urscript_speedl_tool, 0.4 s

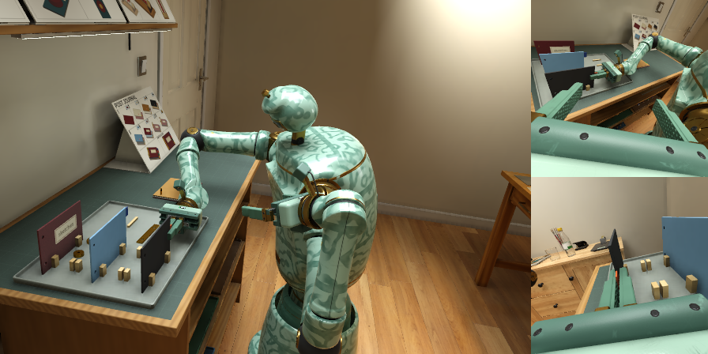R -196 557 939, -15 3 -99, -99 0 15, 3. L 48 387 815, -63 32 71, 75 -1 66, 110. Base. Camera 632, 4 37 93, 99 -11 0

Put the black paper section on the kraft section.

speedl(in_tool([0.099, 0.000, -0.002, 0.00, 0.00, 0.00]), a=5) # right
rq_move(255) # right
speedl(in_tool([0.000, 0.000, 0.000, 0.00, 0.00, 0.00]), a=5) # left
rq_move(0) # left
set_base([0.000, 0.000, 0.000])
